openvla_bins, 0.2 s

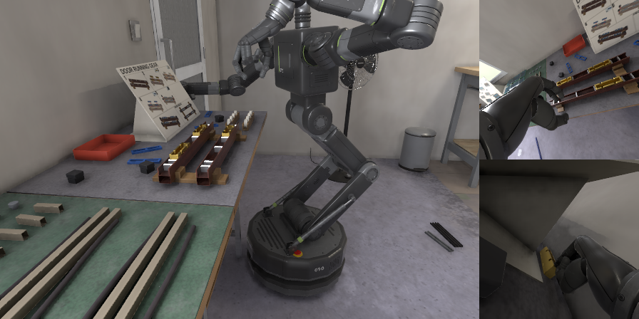R -419 -250 1445, -48 85 -22, -21 -35 -91, 0, tips 21 44 81, 17 47 124, 6 44 74, -10 40 66, -22 39 60. L 37 -234 789, 3 92 39, 100 -6 6, 33, tips 15 -23 124, 24 -71 125, 6 -71 125, -10 -40 66, -22 -39 60. Base. Camera 1196, -3 -92 -38

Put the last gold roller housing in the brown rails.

135 122 142 128 128 128 0 128 128 128 128 128 128 128 128 128 128 128 128 128 128 128 128 128 128 128 128 128 89 128 128 128 128 128 128 128 128 128 128 128 128 128 128 128 128 128 128
